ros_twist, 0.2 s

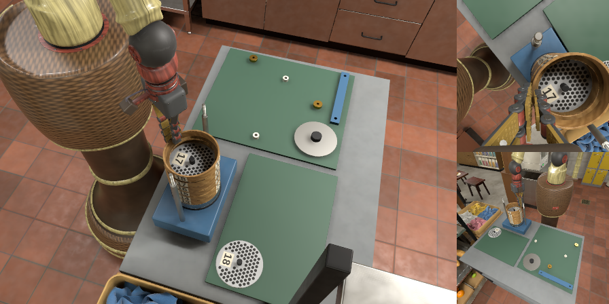R 269 -330 238, 1 0 -100, 52 -86 1, 2. Base. Camera 329 -854 959, 7 54 -84, 99 -14 0

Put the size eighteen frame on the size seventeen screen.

twist: {linear: {x: -0.001, y: 0.002, z: 0.001}, angular: {x: 0.00, y: 0.00, z: 0.00}}
gripper: {position: 0.022}
cmd_vel: {linear: {x: 0.000, y: 0.000}, angular: {z: 0.00}}
